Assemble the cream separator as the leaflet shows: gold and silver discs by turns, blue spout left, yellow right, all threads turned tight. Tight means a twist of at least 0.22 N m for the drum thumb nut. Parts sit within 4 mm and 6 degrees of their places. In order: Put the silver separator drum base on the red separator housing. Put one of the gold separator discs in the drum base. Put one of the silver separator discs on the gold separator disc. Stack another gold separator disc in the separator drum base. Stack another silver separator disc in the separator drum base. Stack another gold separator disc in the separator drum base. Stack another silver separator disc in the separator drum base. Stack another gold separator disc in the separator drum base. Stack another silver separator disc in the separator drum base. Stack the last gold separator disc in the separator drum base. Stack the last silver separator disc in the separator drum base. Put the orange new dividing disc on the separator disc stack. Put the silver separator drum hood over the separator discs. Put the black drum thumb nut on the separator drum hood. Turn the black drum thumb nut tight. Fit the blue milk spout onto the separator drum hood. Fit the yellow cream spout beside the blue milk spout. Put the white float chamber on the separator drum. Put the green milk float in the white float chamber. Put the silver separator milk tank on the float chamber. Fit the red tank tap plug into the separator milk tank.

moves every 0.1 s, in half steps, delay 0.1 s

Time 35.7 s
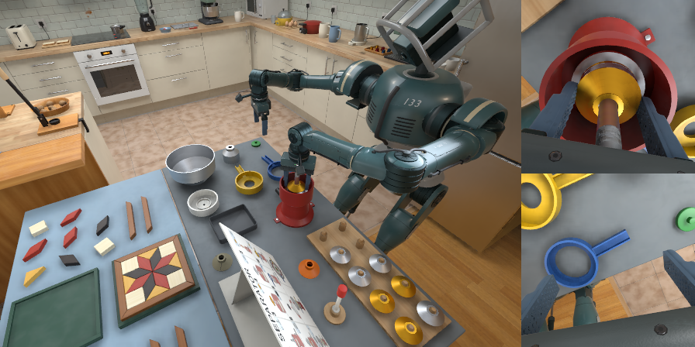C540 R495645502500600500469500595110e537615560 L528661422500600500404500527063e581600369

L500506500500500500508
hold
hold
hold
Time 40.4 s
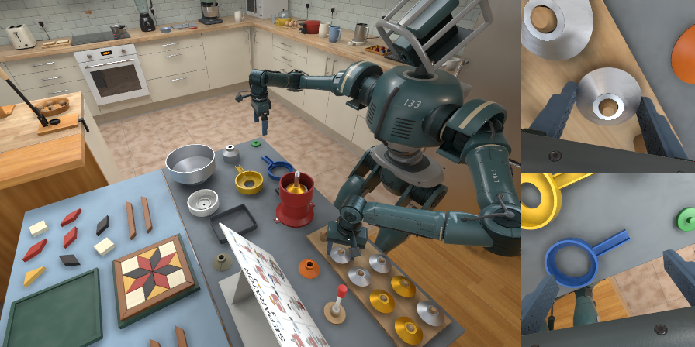C540 R495645502500600500469500595110e537616560 L561689371500600500404500527063e623611335

L499470503
L496442506
L492422512e495458498
L480416533e473460508
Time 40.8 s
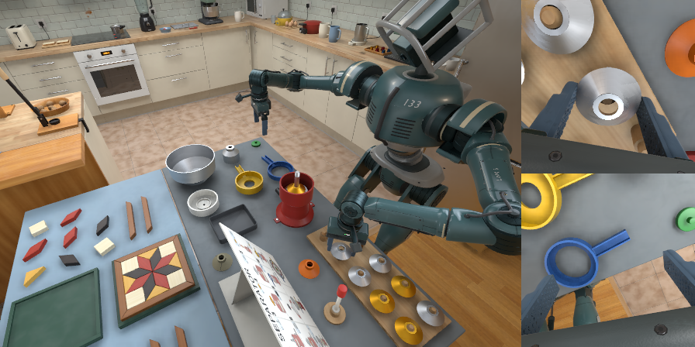C540 R495645502500600500469500595110e537616560 L561682371500600500404500527063e624609335

Re500498500 L467420553e454468519
L460428567e435474527
Re500506500 L455432571e434472533
L453432574e429468541
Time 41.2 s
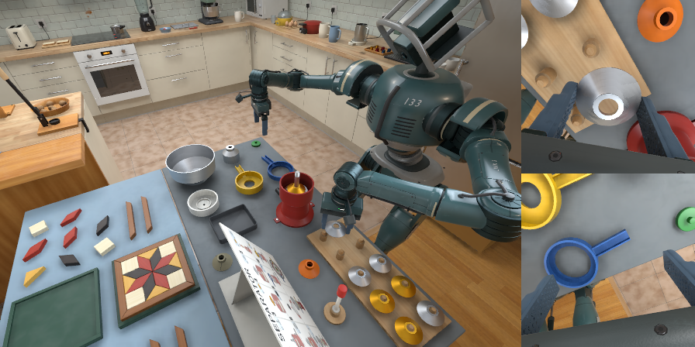C540 R496645502500600500469500595110e537615560 L554665381500600500404500527063e615601338

Re500500500 L454436574e432468544
L454436574
L453434574
L453440576
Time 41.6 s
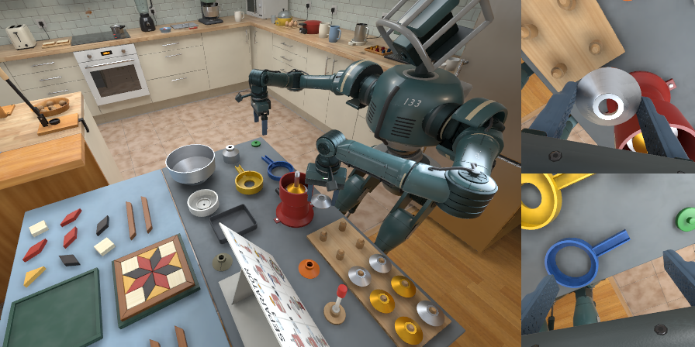C540 R495645502500600500469500595110e537615560 L544650397500600500404500527063e600594347

L452446577
L452470577
L454492572
L465508553
